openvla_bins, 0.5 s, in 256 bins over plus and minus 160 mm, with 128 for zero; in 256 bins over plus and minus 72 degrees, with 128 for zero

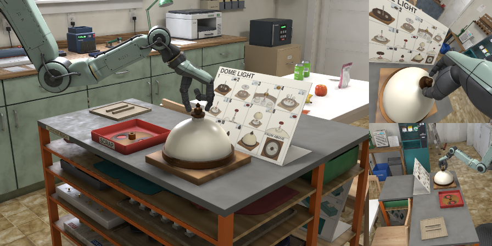R 45 -54 1449, 1 95 31, 100 -3 8, 25, tips 20 26 149, 20 87 150, 8 53 89, -13 48 80. Base. Camera 606, -1 -95 -31

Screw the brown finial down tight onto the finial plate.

128 128 129 127 63 107 55 128 128 128 128 128 128 128 128 128 128 128 128 128 128 128
